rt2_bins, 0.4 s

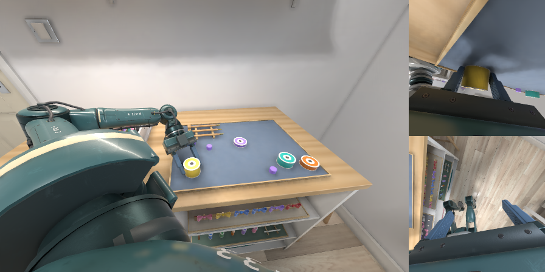R 379 -295 1107, 0 0 -100, 0 -100 0, 110. L 263 340 805, -8 -74 -67, 99 -10 0, 57. Base. Head 49 37. Camera 87 65 1186, 53 60 -60, 75 -66 0

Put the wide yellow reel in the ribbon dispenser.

0 128 128 128 128 128 128 0 126 131 144 134 127 143 147 128 128 128 128 128
